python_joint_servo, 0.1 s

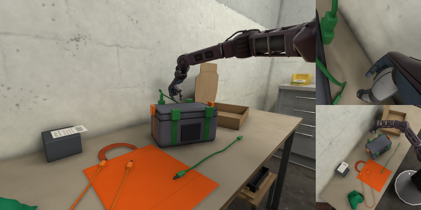R joints 40 99 -61 59 94 -57 10, 257 -707 159, -30 10 -95, 63 -73 -27, 17, tips 12 18 105, 12 60 106, 5 37 62, -9 34 55, -18 33 50. Torso joints 631. Base. Camera 510 89 314, -18 -96 -22, -98 18 1
arm.servo_j([0.690, 1.734, -1.059, 1.023, 1.647, -0.990, 0.167])
arm.gripper.move(0.017)
arm.move_thumb(0.012, 0.018, 0.105)
arm.move_index(0.012, 0.060, 0.106)
arm.move_middle(0.005, 0.037, 0.062)
arm.move_ring(-0.009, 0.034, 0.055)
arm.move_little(-0.018, 0.033, 0.050)
torso.move(0.631)
base.move(0.000, 0.000, 0.000)

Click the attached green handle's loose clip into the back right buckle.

arm.servo_j([0.714, 1.629, -1.063, 0.855, 1.759, -1.009, -0.147])
arm.move_index(0.012, 0.060, 0.105)
arm.move_middle(0.005, 0.037, 0.063)
